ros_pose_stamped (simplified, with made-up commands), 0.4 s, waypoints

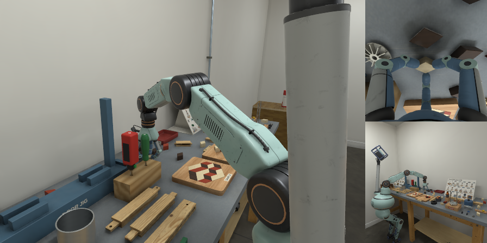R 551 -327 20, -1 0 -100, -56 -83 0, 29, tips 0 -23 133, 19 11 132, -19 11 133. Base. Camera -36 468 487, 44 -85 -29, -88 -47 2
pose: {position: {x: 0.5507, y: -0.3269, z: 0.0196}, orientation: {x: 0.956, y: -0.292, z: -0.003, w: 0.001}}
gripper: {position: 0.0286}
thumb: {thumb_x: 0.0000, thumb_y: -0.0232, thumb_z: 0.1325}
index: {index_x: 0.0187, index_y: 0.0111, index_z: 0.1322}
middle: {middle_x: -0.0189, middle_y: 0.0111, middle_z: 0.1327}
base: {forward: 0.0000, left: 0.0000, turn_left: 0.000}

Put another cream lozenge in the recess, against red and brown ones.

pose: {position: {x: 0.5507, y: -0.3269, z: 0.0256}, orientation: {x: 0.956, y: -0.293, z: -0.004, w: 0.001}}
gripper: {position: 0.0131}
thumb: {thumb_x: 0.0000, thumb_y: -0.0218, thumb_z: 0.1323}
index: {index_x: 0.0154, index_y: 0.0088, index_z: 0.1309}
middle: {middle_x: -0.0147, middle_y: 0.0089, middle_z: 0.1304}
base: {forward: -0.0005, left: -0.0004, turn_left: 0.000}
